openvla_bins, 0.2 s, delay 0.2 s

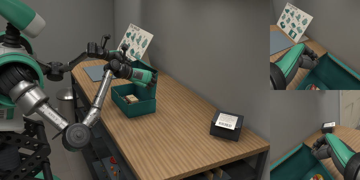R 74 -51 1262, 38 20 91, 89 20 -41, 0, tips 16 39 124, 21 54 125, 4 52 124, -13 50 121, -28 51 110. L -30 -142 1466, 81 59 8, -21 40 -89, 0, tips 16 -38 124, 22 -53 127, 4 -51 125, -13 -48 121, -28 -49 109. Base. Camera 1452, 1 -91 -42

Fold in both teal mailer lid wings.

118 133 129 132 135 120 0 128 128 128 128 128 128 128 128 128 128 128 128 128 128 128 121 135 124 131 131 118 0 127 129 128 128 128 128 128 128 128 128 128 128 128 128 128 128 128 128
